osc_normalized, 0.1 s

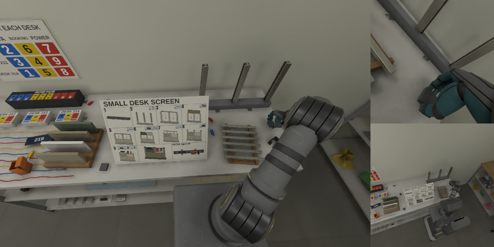R 467 -324 35, -1 -1 -100, 100 1 -1, 27, tips 13 20 104, 18 59 105, 3 59 105. Base. Camera 13 153 694, 59 -4 -81, -6 -100 0

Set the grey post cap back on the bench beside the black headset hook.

[0.000, 0.003, -0.022, -0.008, -0.001, -0.011, 0.70, 0.000, 0.000, 0.000, 0.000, 0.000, 0.000, 0.000, 0.000, 0.000, 0.000, 0.000, 0.000]
